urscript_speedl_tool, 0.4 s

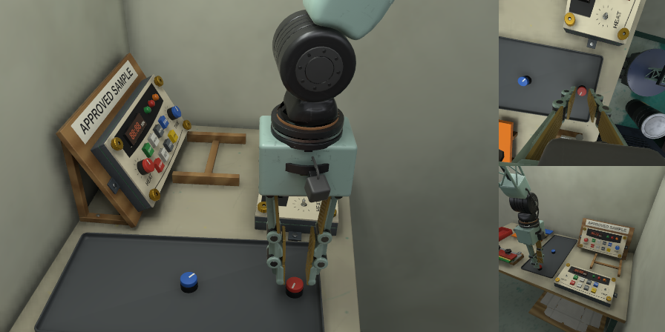R 74 544 539, 0 100 0, 100 0 -2, 34. Base. Camera 604, 0 56 83, 100 0 0

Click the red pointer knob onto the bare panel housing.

speedl(in_tool([-0.002, 0.000, 0.049, 0.00, 0.01, 0.00]), a=5)
rq_move(198)
set_base([0.000, 0.000, 0.000])
